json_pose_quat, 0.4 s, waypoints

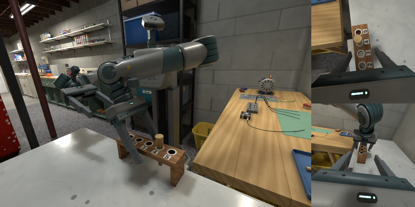R 688 210 158, 0 94 -33, 100 0 0, 92. L 689 421 58, 0 50 -87, 100 0 0, 92. Camera 975 659 325, -78 -55 -30, -56 82 -5
{"right": {"position": [0.688, 0.210, 0.158], "rotation": [0.409, -0.577, -0.577, -0.409], "gripper": 0.092}, "left": {"position": [0.689, 0.421, 0.058], "rotation": [0.181, -0.685, -0.682, -0.182], "gripper": 0.092}}

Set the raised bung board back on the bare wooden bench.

{"left": {"position": [0.689, 0.422, 0.054], "rotation": [0.181, -0.688, -0.679, -0.182], "gripper": 0.052}}
